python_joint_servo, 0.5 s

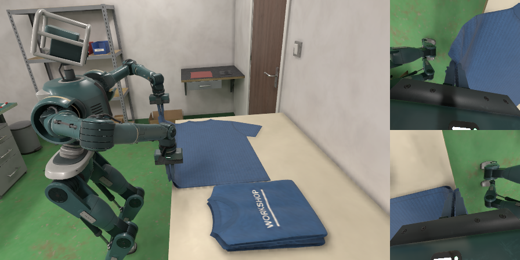R joints 104 47 -122 109 -87 67 -31, 427 -216 860, -1 0 -100, -100 -1 1, 5. L joints 111 70 -113 126 -86 84 -36, 356 286 939, 0 2 -100, 100 -1 0, 4. Torso joints 367. Base. Camera 523 -1032 1467, 2 90 -44, 100 -5 -6
right.servo_j([1.813, 0.815, -2.123, 1.906, -1.524, 1.172, -0.543])
right.gripper.move(0.005)
left.servo_j([1.939, 1.224, -1.967, 2.206, -1.508, 1.474, -0.628])
left.gripper.move(0.004)
torso.move(0.367)
base.move(0.000, 0.000, 0.000)

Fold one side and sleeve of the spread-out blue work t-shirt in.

right.servo_j([1.766, 0.695, -2.068, 1.623, -1.284, 1.333, -0.756])
right.gripper.move(0.007)
left.servo_j([1.926, 0.923, -1.948, 1.696, -1.260, 1.612, -0.866])
left.gripper.move(0.006)
torso.move(0.366)
